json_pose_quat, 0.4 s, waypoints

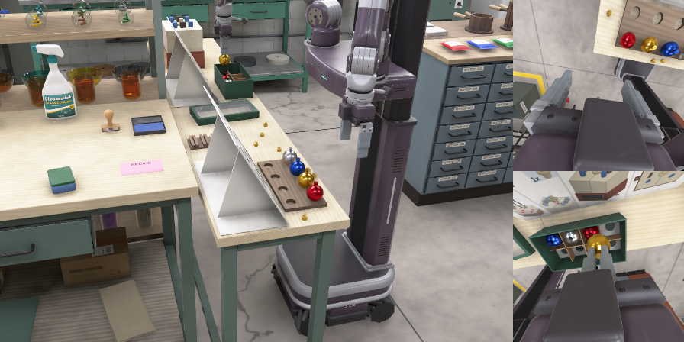R 342 -594 158, 0 1 -100, 0 -100 -1, 11. L 239 498 226, 0 0 -100, 0 -100 0, 94. Base. Camera 833 1625 841, -25 -84 -49, -96 27 2
{"right": {"position": [0.342, -0.594, 0.158], "rotation": [0.004, -1.000, 0.002, 0.000], "gripper": 0.011}, "left": {"position": [0.239, 0.498, 0.226], "rotation": [0.001, 1.000, 0.000, -0.001], "gripper": 0.094}, "base": [0.000, 0.000, 0.000]}

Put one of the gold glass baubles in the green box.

{"right": {"position": [0.340, -0.629, 0.156], "rotation": [-0.003, -1.000, 0.002, -0.001], "gripper": 0.010}, "left": {"position": [0.239, 0.497, 0.226]}}
